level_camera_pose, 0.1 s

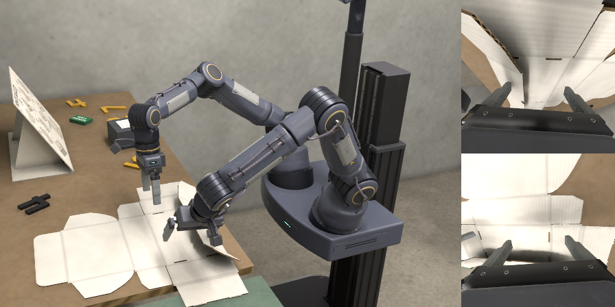R -207 760 1318, 6 99 -16, -38 17 91, 110. L -92 791 1163, -32 84 45, -91 -14 -38, 110. Base. Camera 844, 1 43 90, 100 -2 0
R448690579506599484462517591110 L477698541468584545409486462110 B500500500

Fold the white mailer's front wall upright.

R438686583511596474464528589110 L477700540466584543409483462110
